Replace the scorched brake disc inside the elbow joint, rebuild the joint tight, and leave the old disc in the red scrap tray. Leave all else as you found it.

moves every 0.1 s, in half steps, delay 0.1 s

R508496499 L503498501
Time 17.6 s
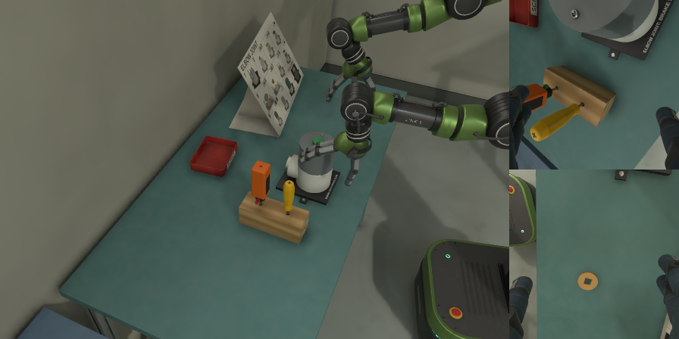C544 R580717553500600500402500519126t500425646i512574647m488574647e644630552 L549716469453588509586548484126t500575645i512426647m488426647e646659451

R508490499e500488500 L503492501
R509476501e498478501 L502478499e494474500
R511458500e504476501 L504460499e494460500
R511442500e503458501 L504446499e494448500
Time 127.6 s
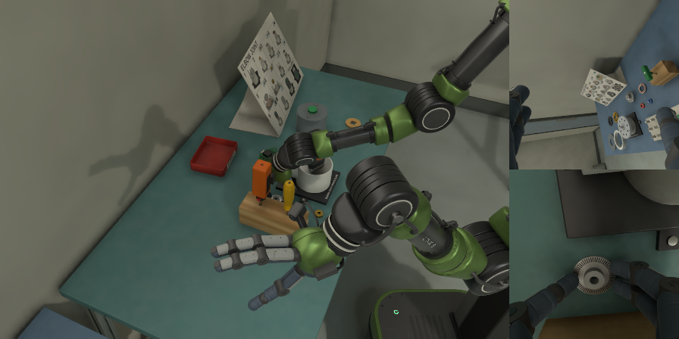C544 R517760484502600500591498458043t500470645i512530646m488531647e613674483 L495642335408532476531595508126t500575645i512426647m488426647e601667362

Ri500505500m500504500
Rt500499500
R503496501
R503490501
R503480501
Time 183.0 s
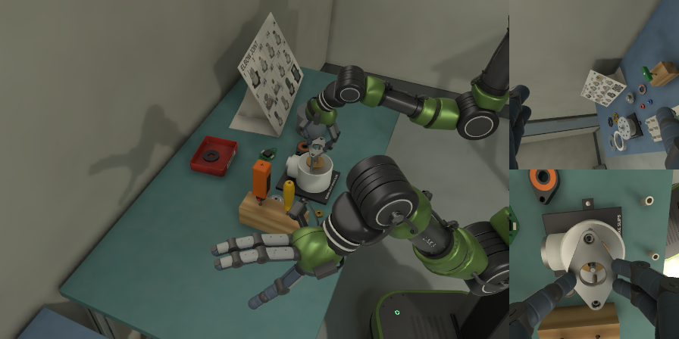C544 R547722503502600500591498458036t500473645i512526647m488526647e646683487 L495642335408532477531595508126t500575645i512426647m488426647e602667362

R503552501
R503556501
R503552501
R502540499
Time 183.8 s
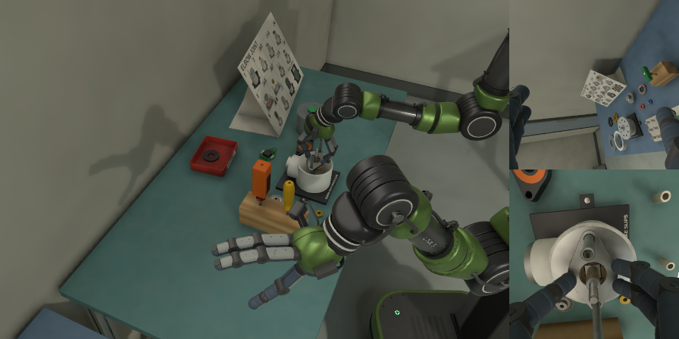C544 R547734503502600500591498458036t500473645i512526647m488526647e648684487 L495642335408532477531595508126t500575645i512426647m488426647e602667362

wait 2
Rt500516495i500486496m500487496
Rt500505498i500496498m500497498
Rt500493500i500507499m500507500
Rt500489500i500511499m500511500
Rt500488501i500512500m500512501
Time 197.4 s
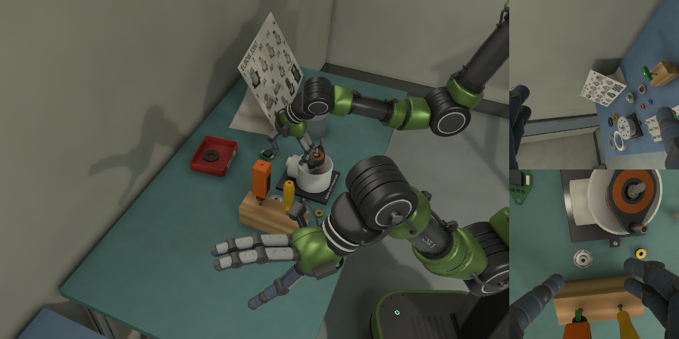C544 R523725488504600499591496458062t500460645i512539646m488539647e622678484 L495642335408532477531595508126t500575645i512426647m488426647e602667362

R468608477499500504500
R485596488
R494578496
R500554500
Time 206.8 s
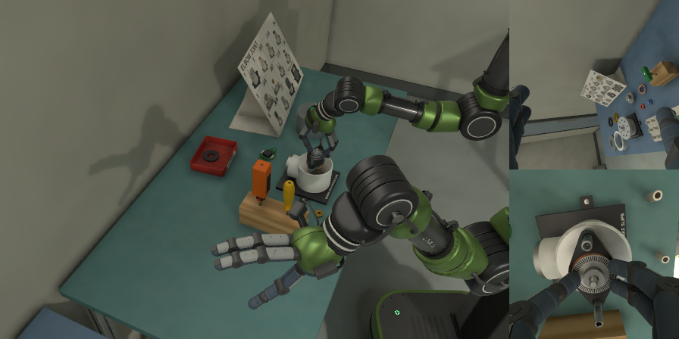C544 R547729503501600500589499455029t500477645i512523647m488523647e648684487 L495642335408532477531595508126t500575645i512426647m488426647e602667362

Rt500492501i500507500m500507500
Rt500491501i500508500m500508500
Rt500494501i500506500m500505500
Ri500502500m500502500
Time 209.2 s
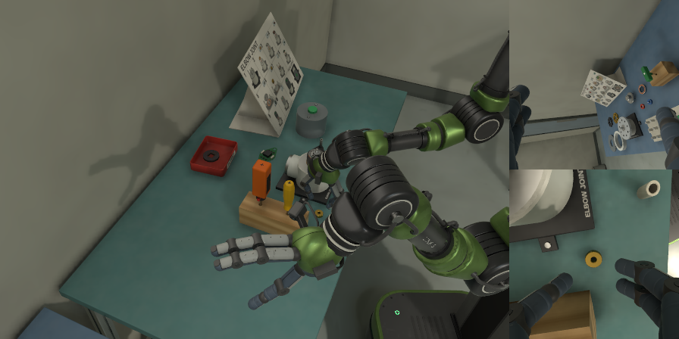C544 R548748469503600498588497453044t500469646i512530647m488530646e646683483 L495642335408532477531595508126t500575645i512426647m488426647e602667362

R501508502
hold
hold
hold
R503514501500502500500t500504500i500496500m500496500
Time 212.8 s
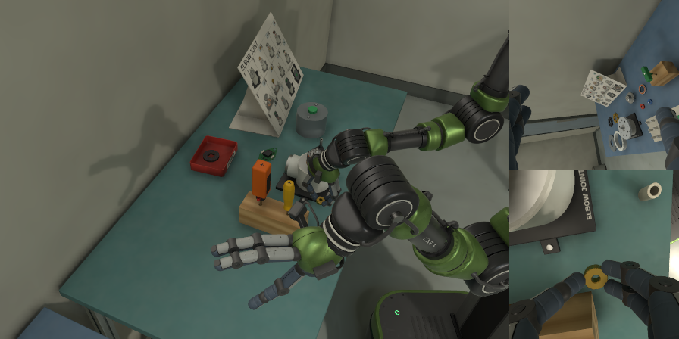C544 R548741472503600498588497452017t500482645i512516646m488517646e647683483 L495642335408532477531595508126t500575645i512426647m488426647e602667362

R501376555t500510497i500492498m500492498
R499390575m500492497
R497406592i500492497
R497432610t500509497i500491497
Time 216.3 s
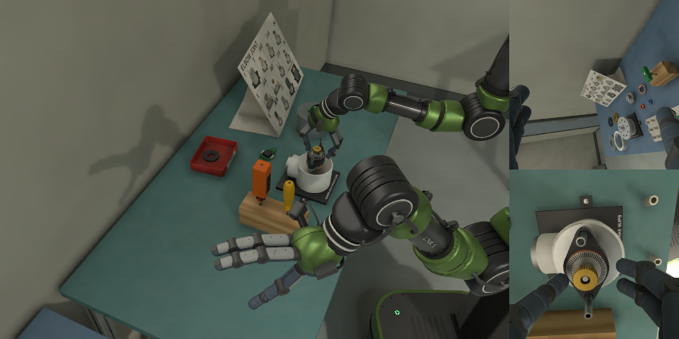C544 R550727501501600500592500462052t500463645i512532647m488532647e651684486 L495642335408532477531595508126t500575645i512426647m488426647e602667362

R526500514
R526500518t500504500
R531500514t500506499
R532500506t500507499
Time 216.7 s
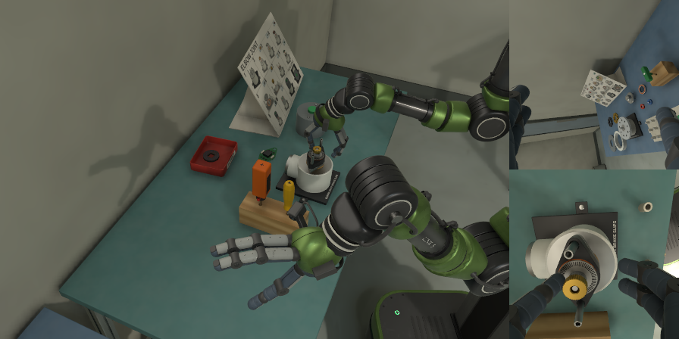C544 R554727503500600500592500462055t500461646i512533647m488533646e655684486 L494642335408532477531595508126t500575645i512426647m488426647e602667362

R532500495t500508499
R528500483t500509499
R520500474t500510499
R509500467
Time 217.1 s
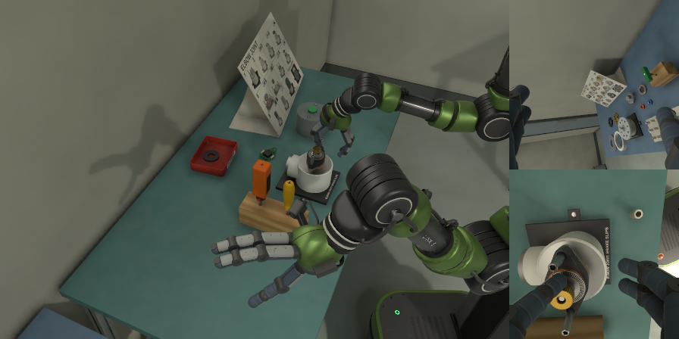C544 R559727503500600501592500461050t500466645i512533647m488533646e660684485 L495641336408532477531595508126t500575645i512426647m488426647e602667362

R499500462t500506499
R487500464t500501500
R478500470t500497501
R474500482t500494501
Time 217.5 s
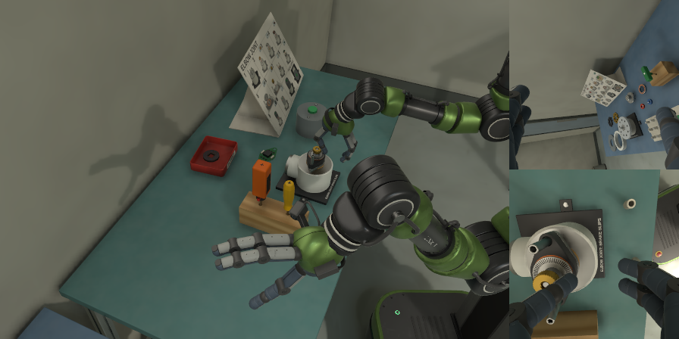C544 R558727497500600501592500461041t500475644i512533647m488533646e659684486 L495642335408532477531595508126t500575645i512426647m488426647e602666362

R471500491t500492502
R474500503t500490502
R476500515t500488502
R482500526t500487502
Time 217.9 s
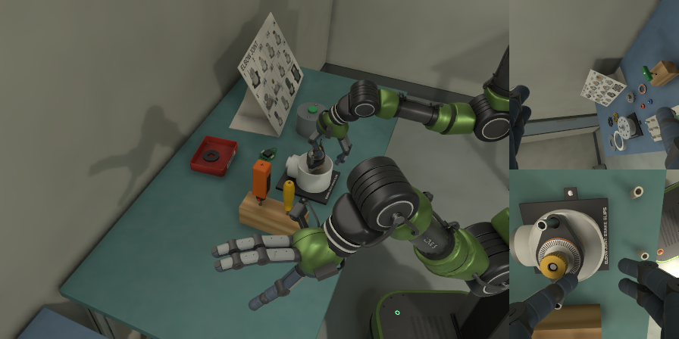C544 R553727495500600500592500462043t500473645i512533647m488533646e655684486 L495642335408532477531595508126t500575645i512426647m488426647e602666362

R489500534t500487501
R499500539t500490501
R510502539
R520500531
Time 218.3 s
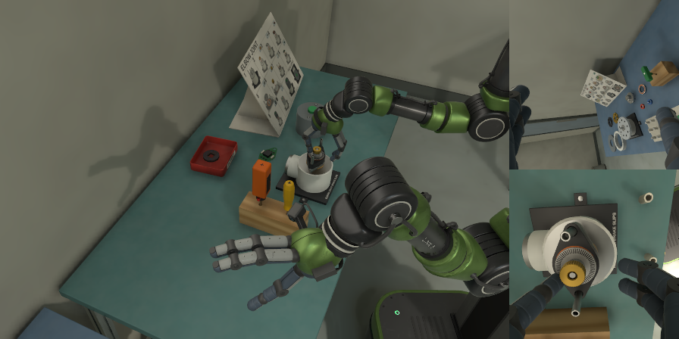C544 R552727501500600500592500462057t500459646i512533647m488533646e654684486 L494642335408532477531595508126t500575645i512426647m488426647e602667362

R525498521500500500500t500502500
R527498509t500504499
R526498501t500506499
R525500493t500507499
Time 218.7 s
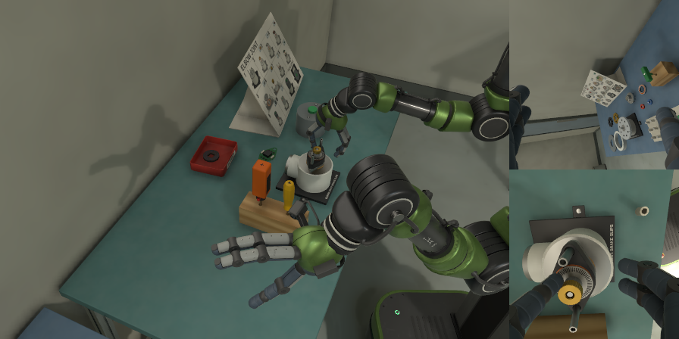C544 R556727504500600500592500462058t500458646i512533647m488533646e657684486 L495642335408532477531595508126t500575645i512426647m488426647e602667362

R524500485t500509499
R518500474t500511499
R511500464t500512499
R500500458t500512499
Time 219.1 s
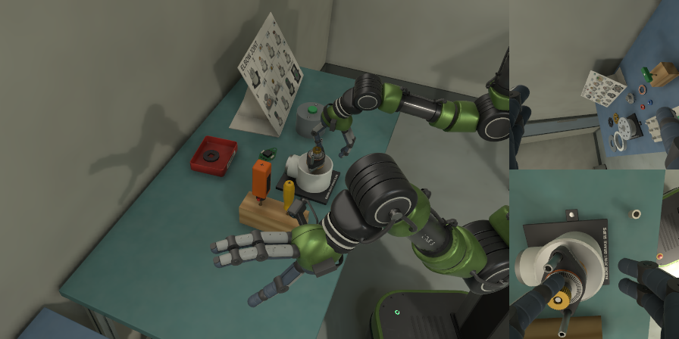C544 R559727502500600501592500460051t500465645i512533647m488533646e660684485 L495641336408531477531595508126t500575645i512426647m488426647e602667362

R486500456
R474500465
R469500479t500496501
R470500494t500493501
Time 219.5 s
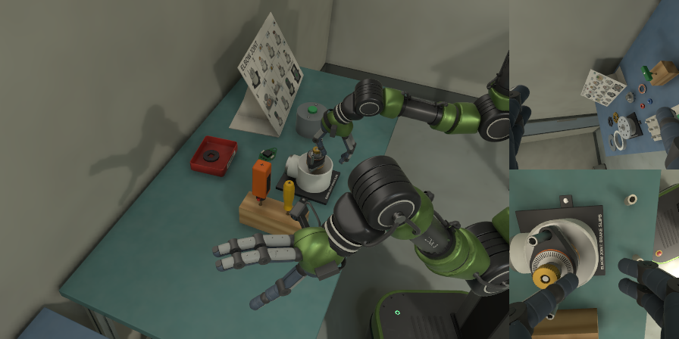C544 R556727495500600501592500461041t500475644i512533647m488533646e658684486 L495642334408532477531595508126t500575645i512426647m488426647e602666362

R475500507t500492501
R479500518t500490502
R484500527t500489502
R493500534t500489502
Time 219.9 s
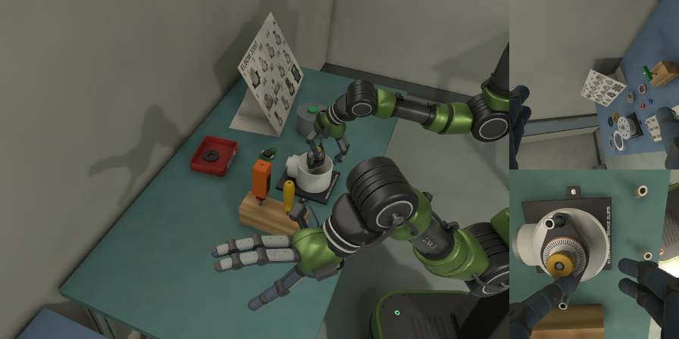C544 R552727496500600500593500463047t500469645i512533647m488533646e654684486 L495642334408532477531595508126t500575645i512426647m488426647e602667362

R499502539t500491501
R496502536
R486500526t500500499
R478500516t500503499
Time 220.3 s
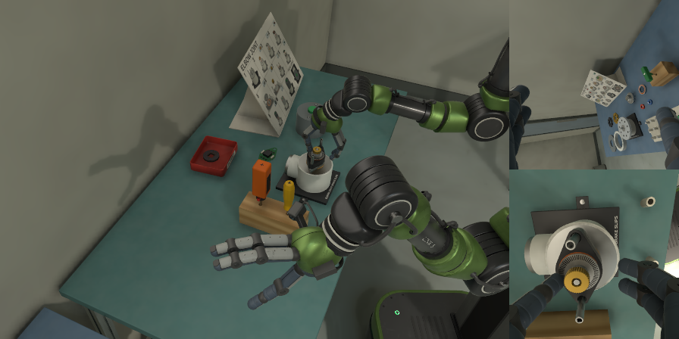C544 R550727502500600500592500462056t500460646i512533647m488533646e652684486 L495642336408532477531595508126t500575645i512426647m488426647e602667362

R475500507t500505499
hold
Rt500503500
hold
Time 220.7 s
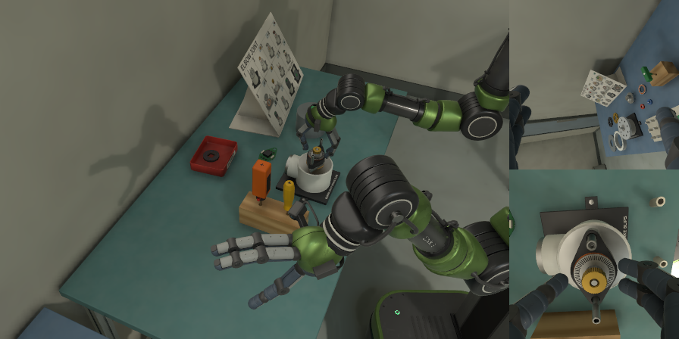C544 R547728503500600500592500462051t500465645i512533647m488533646e648684487 L495642335408532477531595508126t500575645i512426647m488426647e602667362

hold
hold
hold
R519498510
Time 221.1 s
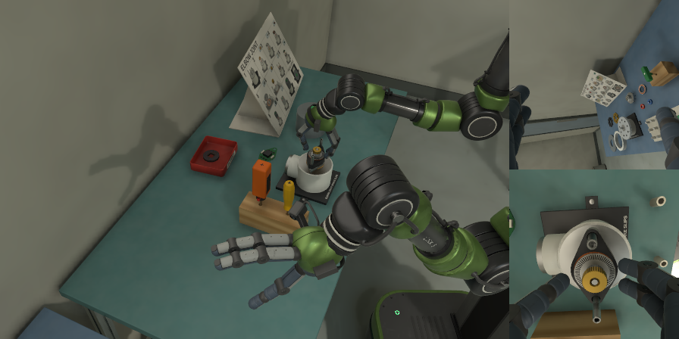C544 R547727503500600500592500462050t500466645i512533647m488533646e648684487 L495642335408532477531595508126t500575645i512426647m488426647e602667362

R533498516
R539498509
R534498494
R529498492
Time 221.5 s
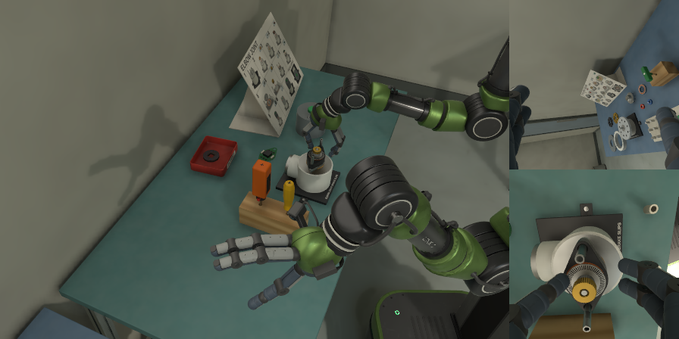C544 R552727504500600500592500462050t500466645i512533647m488533646e653684486 L495642335408532477531595508126t500575645i512426647m488426647e602667362

R528500496
R529500498t500503500
R530500494t500505500
R526500484t500507500
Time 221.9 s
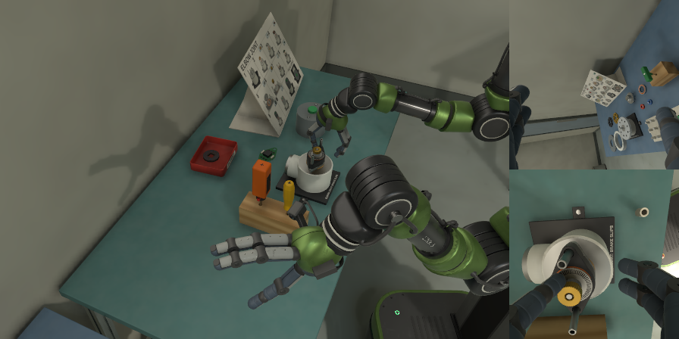C544 R556727504500600501592500461055t500461646i512533647m488533646e658684486 L494642335408532477531595508126t500575645i512426647m488426647e602667362

R521500475t500508499
R512500468t500509499
R502500463t500508499
R490500461
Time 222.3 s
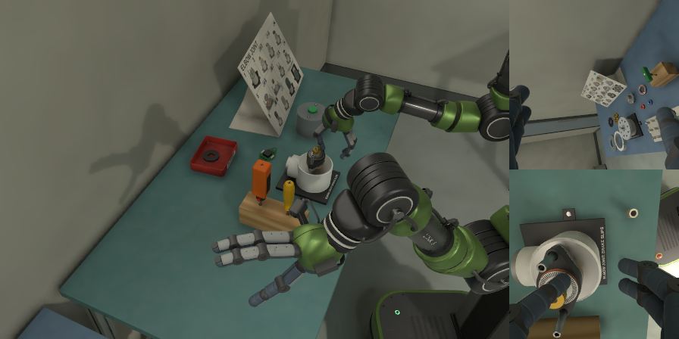C544 R559727501500600500592500461045t500471645i512533647m488533646e660684485 L495641336408531477531595508126t500575645i512426647m488426647e602667362

R481500466
R477500477t500496501
R474500488t500493501
R474500499t500491501
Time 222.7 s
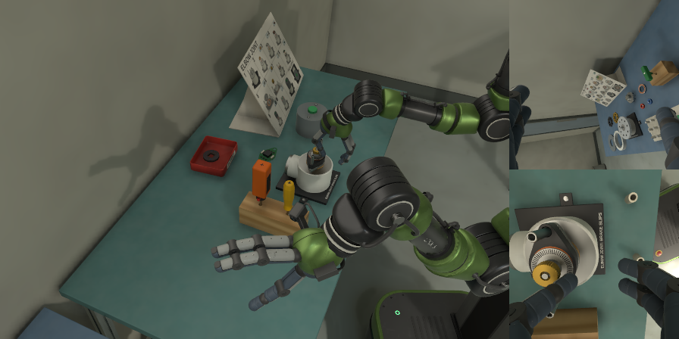C544 R556727495500600501592500462042t500474644i512533647m488533646e658684486 L495642335408532477531595508126t500575645i512426647m488426647e602666362

R475500507t500490501
R477500519t500488502
R479500525t500487502
R478500523t500489501
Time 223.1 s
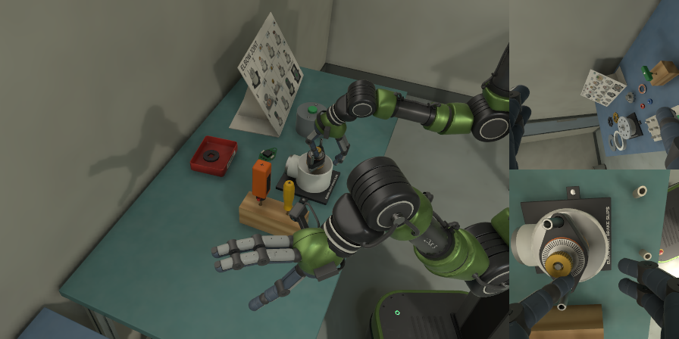C544 R552727496500600500593500462049t500467645i512533647m488533646e654684486 L495642334408532477531595508126t500575645i512426647m488426647e602666362

R477502519t500492500
R477500525t500497500
R479498535t500504500
R487498530t500506500
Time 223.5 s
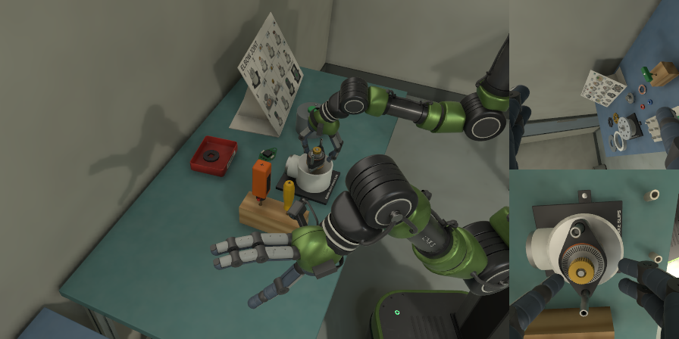C544 R548728501500600500592500462056t500460646i512533647m488533646e649684486 L495642336408532477531595508126t500575645i512426647m488426647e602667362

R495498517
hold
hold
hold
Rt500504500i500496500m500496500
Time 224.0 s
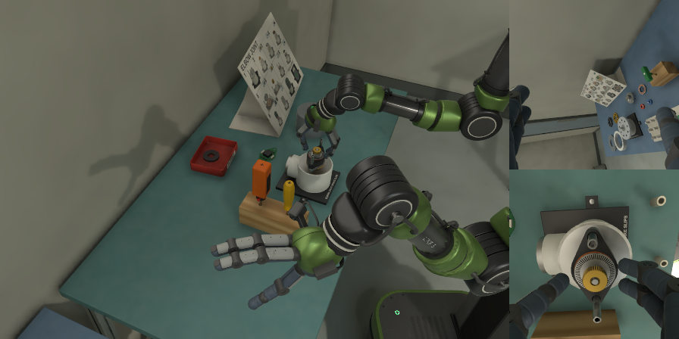C544 R547727503500600500592500462050t500465646i512533647m488533646e648684487 L495642335408532477531595508126t500575645i512426647m488426647e602667362

Rt500505500i500495500m500495500
Rt500505500i500495500
Rt500505500i500495500m500495500
Rt500506500i500495500m500495500
Rt500506500i500495500m500495500
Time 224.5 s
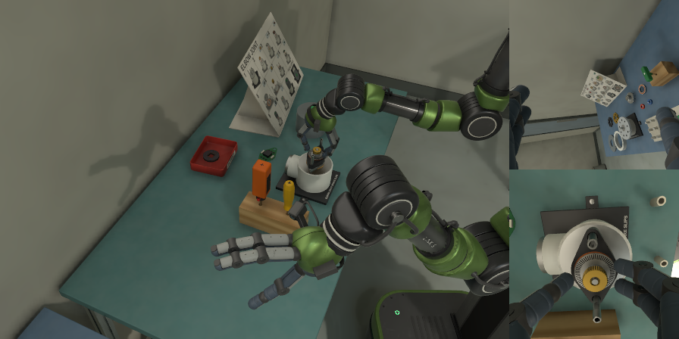C544 R547727503500600500592500462039t500472646i512527647m488527646e648684487 L495642335408532477531595508126t500575645i512426647m488426647e602667362

Rt500506500i500495500m500495500
Rt500506500i500495500m500495500
Rt500506500i500495500m500495500
Rt500506500i500495500m500495500
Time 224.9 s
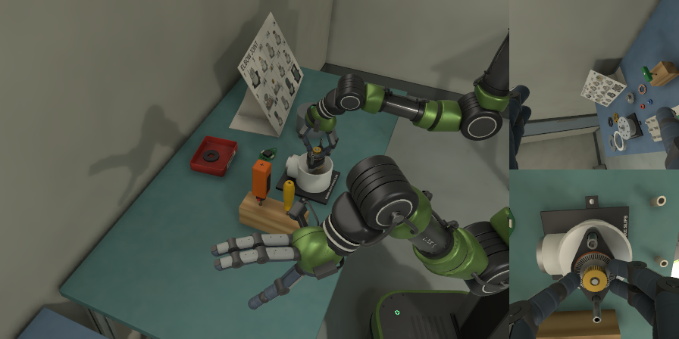C544 R547727503500600500592500462026t500479646i512521647m488521646e648684487 L495642335408532477531595508126t500575645i512426647m488426647e602667362

Rt500501500i500495500m500495500
R503500501i500495500m500495500
Ri500495500m500495500
Rt500516493i500490496m500491496
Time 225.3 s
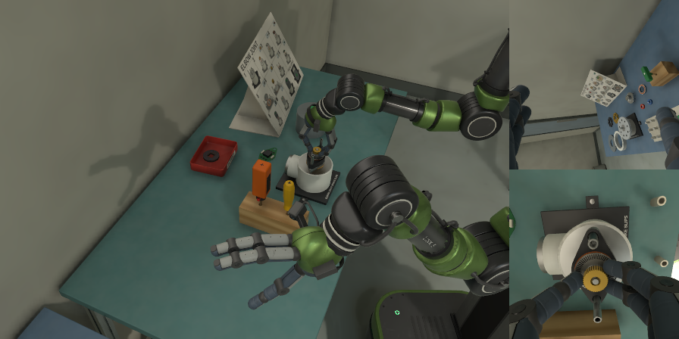C544 R547727503500600500592500462020t500480646i512517647m488517647e648684487 L495642335408532477531595508126t500575645i512426647m488426647e602667362

Rt500530485i500480491m500481491
Rt500539475i500472485m500473485
Rt500537477i500473486m500473486
Rt500536478
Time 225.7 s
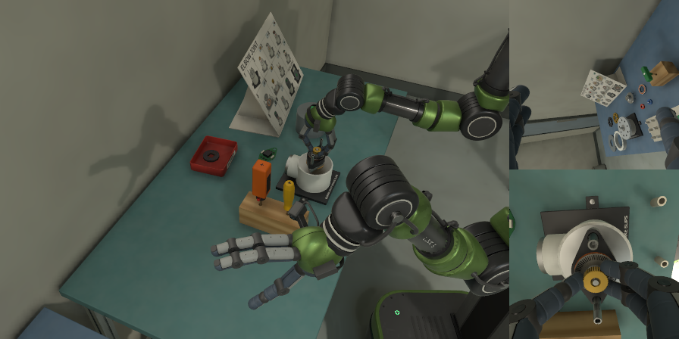C544 R547728503500600500592500462015t500484644i512515646m488516646e648684487 L495642335408532477531595508126t500575645i512426647m488426647e602667362

Rt500535479m500472486
hold
hold
R502498499501516502500
R502498499501532502500
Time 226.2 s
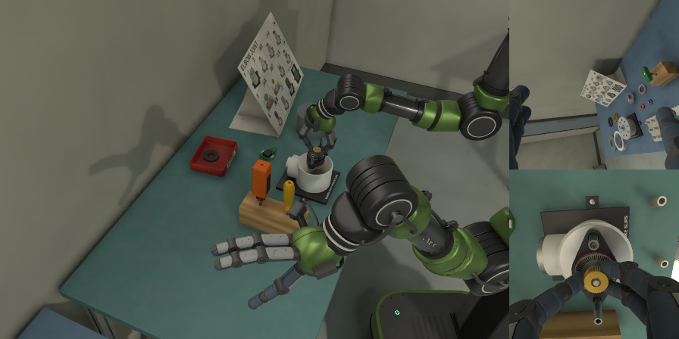C544 R547728503500600500592500460015t500484644i512515646m488516646e648684487 L495642335408532477531595508126t500575645i512426647m488426647e602667362

R502498499501544502500
R503498501500548500500
R503496501500548500500
R503496501500548500500
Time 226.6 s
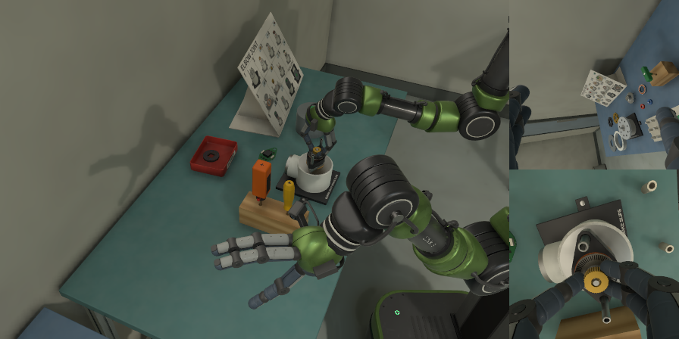C544 R547728503500600500578500437015t500484644i512515646m488516646e646683486 L495642335408532477531595508126t500575645i512426647m488426647e602667362

R504498499501550502500
R504496499501550502500
R504496499501548502500
R503498501500548500500
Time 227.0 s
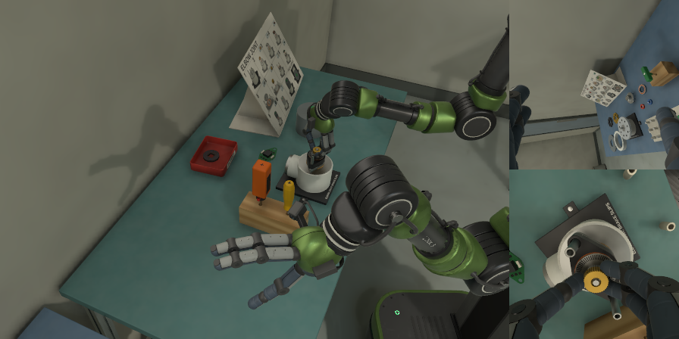C544 R547728503500600500556500417015t500484644i512515646m488516646e643683486 L495642335408532477531595508126t500575645i512426647m488426647e602667362

R502498499502548499500
R502496499502546499500
R502496499502532499500
R502496499500518500500
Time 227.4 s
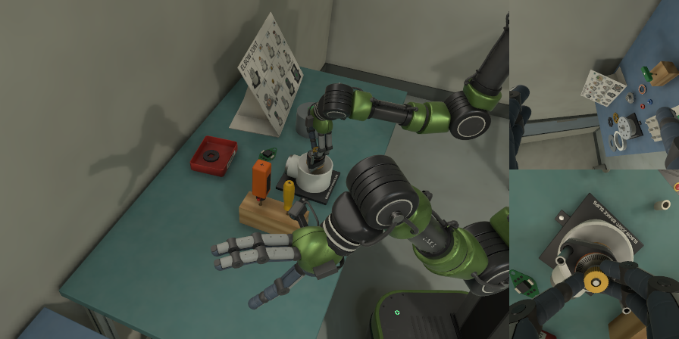C544 R547728503500600500533500406014t500484644i512515646m488516646e639682486 L495642335408532477531595508126t500575645i512426647m488426647e602667362

hold
hold
hold
R502498499500496500500t500527486i500479490m500478490
R502498499500486500500t500510496i500492497m500492497
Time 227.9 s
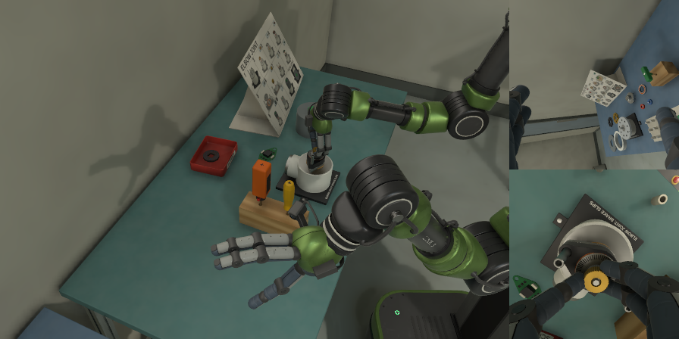C544 R547728503500600500530500405014t500484644i512515646m488516646e638682486 L495642335408532477531595508126t500575645i512426647m488426647e602667362

R502498499500448500500t500499500i500501500m500501500
R502498499500406500500t500498500i500502500m500502500
R502498499501374502500t500498500i500503500m500503500
R502498499501370502500t500498500i500502500m500504500
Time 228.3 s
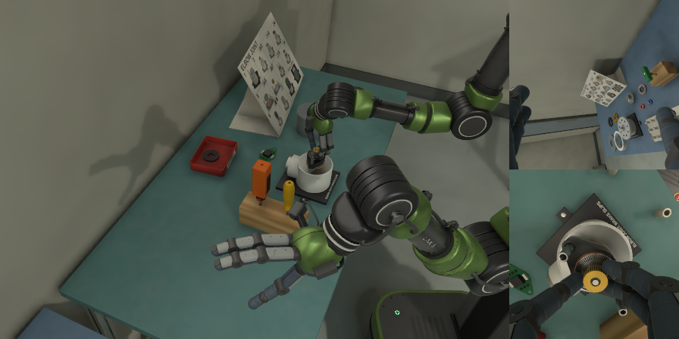C544 R547728503501600499562499421020t500480645i512518646m488517646e644683486 L495642335408532477531595508126t500575645i512426647m488426647e602667362

R500498500501406504500m500503500
Rt500499499
R501498502i500503500m500501500
Rt500499500m500501500
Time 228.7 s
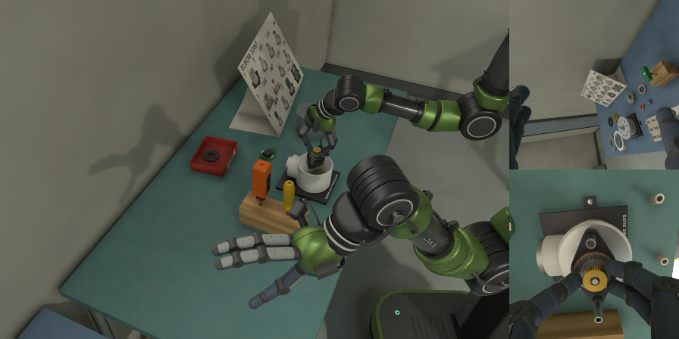C544 R547728503500600501592500461024t500479644i512519646m488521646e648684487 L495642335408532477531595508126t500575645i512426647m488426647e602667362

Rt500499501i500503500m500501500
Rt500499501m500501500
Rt500502501i500495500m500496500
Rt500503501i500495500
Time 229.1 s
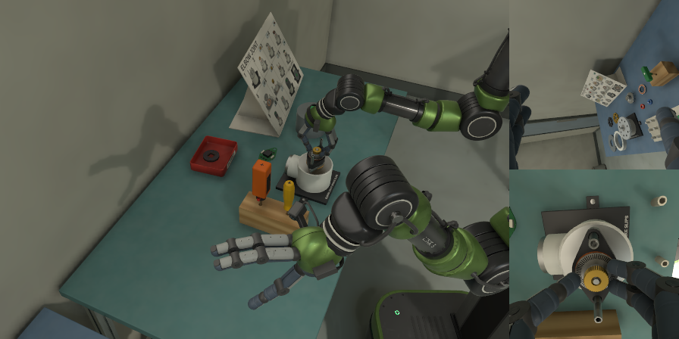C544 R547727503500600500592500462027t500478645i512521647m488521646e648684487 L495642335408532477531595508126t500575645i512426647m488426647e602667362

Rt500504500
Rt500505500i500495500m500496500
Rt500505500i500495500m500501500
Rt500506498i500495498m500496499
Rt500520490i500484493m500484494
